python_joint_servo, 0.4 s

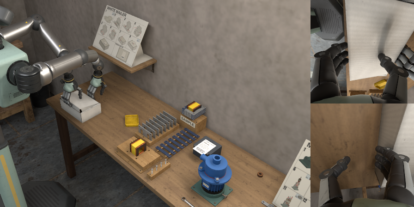R joints 87 -8 -130 43 -56 32 -30, 621 4 863, -9 8 -99, -100 -2 9, 62, tips 0 -40 145, 23 40 147, 0 40 147, -23 40 147. L joints 100 9 -123 107 -54 -2 6, 444 11 903, 4 -6 -100, 100 2 4, 75, tips 0 50 144, 23 -42 147, 0 -42 147, -23 -43 147. Torso joints 810. Base. Camera -506 -1590 2160, 60 55 -58, 69 -73 2
right.servo_j([1.518, -0.148, -2.275, 0.751, -0.986, 0.566, -0.526])
right.gripper.move(0.062)
right.move_thumb(0.000, -0.040, 0.145)
right.move_index(0.023, 0.040, 0.147)
right.move_middle(0.000, 0.040, 0.147)
right.move_ring(-0.023, 0.040, 0.147)
left.servo_j([1.743, 0.163, -2.152, 1.864, -0.940, -0.041, 0.103])
left.gripper.move(0.075)
left.move_thumb(0.000, 0.050, 0.144)
left.move_index(0.023, -0.042, 0.147)
left.move_middle(0.000, -0.042, 0.147)
left.move_ring(-0.023, -0.043, 0.147)
torso.move(0.810)
base.move(0.000, 0.000, 0.000)

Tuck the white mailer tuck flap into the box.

right.servo_j([1.519, -0.145, -2.271, 0.757, -0.985, 0.560, -0.524])
right.gripper.move(0.061)
right.move_index(0.023, 0.039, 0.147)
right.move_middle(0.000, 0.039, 0.147)
right.move_ring(-0.023, 0.038, 0.147)
left.servo_j([1.713, 0.164, -2.145, 1.769, -0.942, 0.119, 0.025])
left.gripper.move(0.074)
left.move_thumb(0.000, 0.047, 0.145)
left.move_index(0.023, -0.045, 0.147)
left.move_middle(0.000, -0.045, 0.147)
left.move_ring(-0.023, -0.046, 0.147)
